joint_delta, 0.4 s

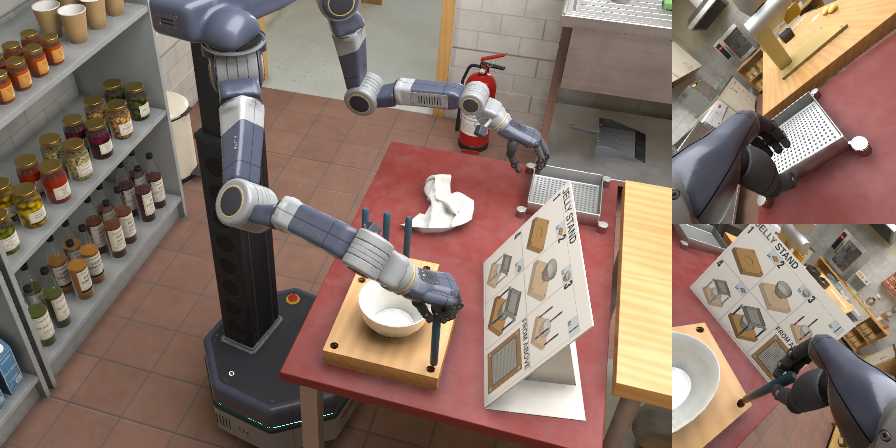R joints 50 61 -48 50 78 -73 -59, 619 -383 196, 9 8 -99, 75 65 12, 7, tips 16 36 124, 24 58 125, 5 59 125, -10 43 56, -22 42 51. L joints 42 19 -36 82 6 -45 7, 593 315 85, 26 5 -97, -95 -18 -26, 32, tips 15 -23 124, 21 -71 125, 5 -70 125, -12 -71 121, -28 -73 109. Torso joints 730. Base. Camera 916 -1296 1205, -37 67 -64, 88 48 0

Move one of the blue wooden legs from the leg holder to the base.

R500491492506484510500493t501515495i498492497m500492496r500500500l501499501 L500500500500500500500499t500500500i500499500r500500500l500501500
